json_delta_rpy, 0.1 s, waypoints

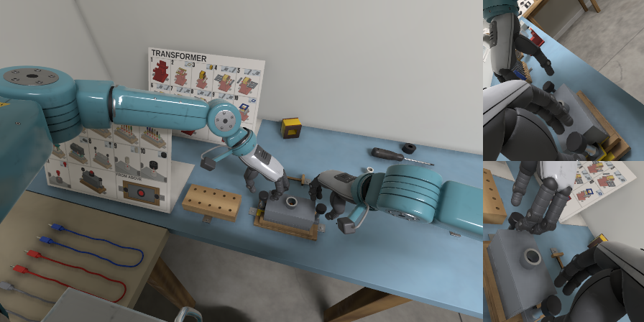R 437 -96 113, 0 0 -100, 84 54 0, 39, tips 15 20 124, 24 73 125, 6 74 125. L 440 49 112, 0 0 -100, 3 100 0, 37, tips 15 -21 124, 24 -73 125, 7 -73 125. Base. Head 15 48. Camera 121 20 576, 65 17 -74, 26 -97 0

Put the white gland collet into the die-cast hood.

{"right": {"position": {"x": 0.0, "y": 0.0, "z": 19.0}, "rotation": {"roll": -0.1, "pitch": 0.1, "yaw": -0.2}, "thumb": {"thumb_x": -0.2, "thumb_y": -0.2, "thumb_z": 0.0}, "index": {"index_x": 0.9, "index_y": 0.9, "index_z": 0.0}, "middle": {"middle_x": 0.0, "middle_y": -0.1, "middle_z": 0.0}}, "left": {"position": {"x": 0.0, "y": 0.0, "z": 19.0}, "rotation": {"roll": 0.0, "pitch": 0.0, "yaw": 0.3}, "grip": 0.38, "thumb": {"thumb_x": 0.2, "thumb_y": 0.2, "thumb_z": 0.0}, "index": {"index_x": 0.0, "index_y": -0.1, "index_z": 0.0}, "middle": {"middle_x": 0.0, "middle_y": -0.1, "middle_z": 0.0}}, "base": {"forward": 0.0, "left": -0.5, "turn_left": 0.0}}
